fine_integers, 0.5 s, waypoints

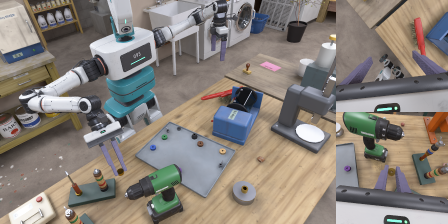R 565 -460 169, 61 -16 -77, -25 -97 0, 23. L 387 398 230, 0 0 -100, 83 -56 0, 128. Base. Camera 1075 -649 832, -58 51 -64, 71 70 -9
56537,-46007,16868,28609,-3630,10224,2252,38728,39839,22987,27711,14769,-14,12800,0,0,0

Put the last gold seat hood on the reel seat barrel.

43971,-60660,20589,27554,-5934,10083,1916,38724,39860,23011,27714,14767,7,12800,-13,1,0
